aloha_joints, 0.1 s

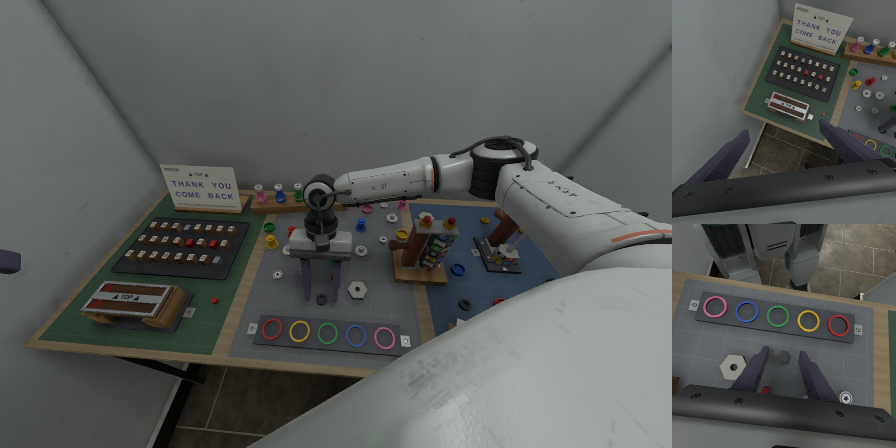R joints 76 35 -96 96 -80 78 -93, 371 -102 837, -33 18 -92, 49 87 0, 55. L joints 146 71 -119 121 -79 87 47, 428 320 1138, 37 0 -93, 0 -100 0, 128. Torso joints 389. Base. Head -25 48. Camera 141 -33 1357, 61 -28 -74, -42 -91 0
[2.549, 1.231, -2.085, 2.110, -1.381, 1.518, 0.823, 1.00, 1.325, 0.604, -1.678, 1.669, -1.401, 1.353, -1.616, 0.43, 0.389, 0.000, 0.000, 0.000, -0.438, 0.837]

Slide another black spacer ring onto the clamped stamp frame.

[2.548, 1.231, -2.085, 2.110, -1.381, 1.518, 0.823, 1.00, 1.324, 0.602, -1.681, 1.674, -1.412, 1.348, -1.611, 0.43, 0.389, 0.000, 0.000, 0.000, -0.437, 0.837]
